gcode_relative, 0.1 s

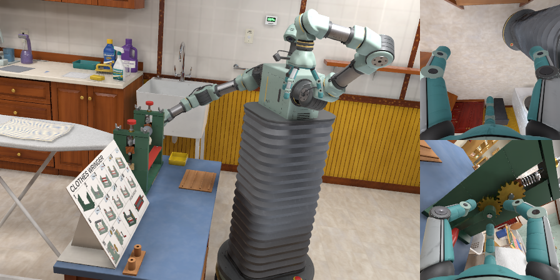R 617 -269 141, 45 89 -2, 81 -40 44, 57, tips 0 -37 146, 30 18 146, -32 19 146. L 271 408 528, 0 0 -100, 0 -100 0, 142, tips 0 82 147, 71 -41 147, -71 -41 147. Base. Camera 1121 1576 840, -39 -85 -35, -92 38 9

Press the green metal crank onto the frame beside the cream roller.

T1 G91 G1 X0.0 Y0.0 Z0.0 A0.0 B0.0 C0.0 S58.9
